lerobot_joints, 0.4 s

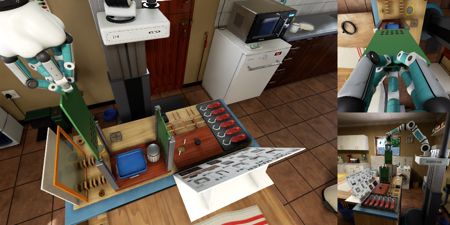R joints 21 28 77 4 78 -146, 615 -198 527, -3 9 -100, -55 83 9, 0, tips 0 -14 146, 12 -6 146, 6 6 150, -2 1 148, -10 -4 148. Torso joints 987. Base. Camera 940 -98 757, -60 25 -76, 35 94 4
{"j1.pos": 21.5, "j2.pos": 28.3, "j3.pos": 76.8, "j4.pos": 4.1, "j5.pos": 78.5, "j6.pos": -145.9, "grip.pos": 0, "thumb_x.pos": 0.0, "thumb_y.pos": -14.0, "thumb_z.pos": 145.9, "index_x.pos": 11.8, "index_y.pos": -6.2, "index_z.pos": 146.1, "middle_x.pos": 5.8, "middle_y.pos": 6.3, "middle_z.pos": 150.4, "ring_x.pos": -1.7, "ring_y.pos": 0.8, "ring_z.pos": 148.0, "little_x.pos": -10.0, "little_y.pos": -3.8, "little_z.pos": 148.0, "t1.pos": 987.2, "forward.pos": 0.0, "left.pos": 0.0, "turn_left.pos": 0.0}

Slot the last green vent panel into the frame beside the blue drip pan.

{"j1.pos": 21.5, "j2.pos": 29.6, "j3.pos": 79.4, "j4.pos": 4.2, "j5.pos": 74.6, "j6.pos": -146.1, "grip.pos": 24, "thumb_x.pos": -1.0, "thumb_y.pos": 5.0, "thumb_z.pos": 132.9, "index_x.pos": -11.2, "index_y.pos": 16.8, "index_z.pos": 124.1, "middle_x.pos": -21.2, "middle_y.pos": -29.7, "middle_z.pos": 111.4, "ring_x.pos": 19.3, "ring_y.pos": -33.1, "ring_z.pos": 112.0, "little_x.pos": 25.0, "little_y.pos": 7.2, "little_z.pos": 116.0, "t1.pos": 987.1, "forward.pos": 0.0, "left.pos": 0.0, "turn_left.pos": 0.0}
